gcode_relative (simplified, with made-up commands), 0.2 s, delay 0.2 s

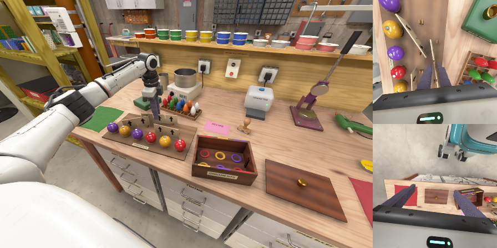R 332 -242 331, 0 0 -100, 0 100 0, 128. L 562 432 59, 0 0 -100, 93 36 0, 20. Base. Camera 145 40 465, 68 36 -64, 47 -88 0

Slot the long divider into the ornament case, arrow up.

T2 G91 G1 X0.0 Y0.0 Z0.0 A0.0 B0.0 C0.0 S1.1
